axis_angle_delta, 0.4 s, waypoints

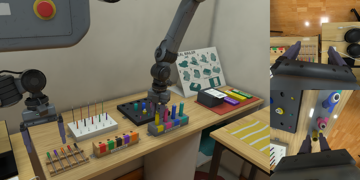R 123 -504 101, -1 0 -100, -77 -63 0, 30. L -11 -12 170, -24 -6 -97, 4 100 -7, 94. Base. Camera -661 -22 624, 83 -38 -40, -41 -91 2

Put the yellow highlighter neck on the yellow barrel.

right position: 3.0 -0.2 2.6; gripper: 3.3
left position: 0.0 -0.1 0.0
base: 0.0 0.0 0.0
